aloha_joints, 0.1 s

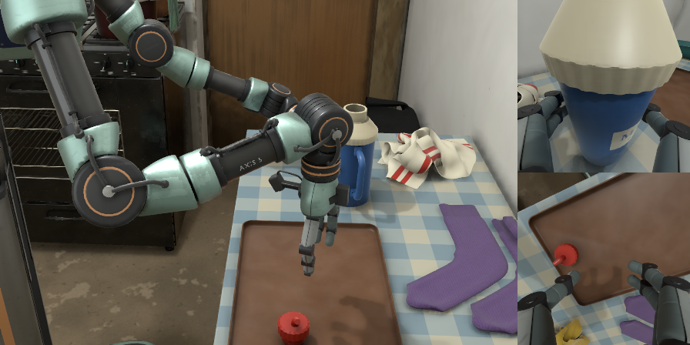R joints 7 30 100 31 -105 -48, 447 -388 124, 1 0 -100, 59 80 0, 68, tips 0 -43 145, 12 42 146, -12 42 146. L joints 31 -10 36 78 -47 -16, 650 -57 95, 49 -82 -30, -86 -51 -1, 88, tips 0 55 145, 12 -50 147, -12 -51 147. Torso joints 842. Base. Camera 135 -1144 741, 23 83 -50, 96 -27 0
[0.538, -0.173, 0.623, 1.360, -0.828, -0.278, 0.70, 0.000, 0.055, 0.145, 0.012, -0.050, 0.147, -0.012, -0.051, 0.147, 0.115, 0.532, 1.752, 0.545, -1.830, -0.842, 0.54, 0.000, -0.043, 0.145, 0.012, 0.042, 0.146, -0.012, 0.042, 0.146, 0.842, 0.000, 0.000, 0.000]

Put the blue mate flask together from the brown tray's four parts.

[0.541, -0.174, 0.617, 1.365, -0.827, -0.282, 0.58, 0.000, 0.023, 0.143, 0.012, -0.023, 0.144, -0.012, -0.024, 0.145, -0.027, 0.728, 1.783, 0.735, -1.700, -1.213, 0.54, 0.000, -0.043, 0.145, 0.012, 0.042, 0.146, -0.012, 0.042, 0.146, 0.842, 0.000, 0.000, 0.000]
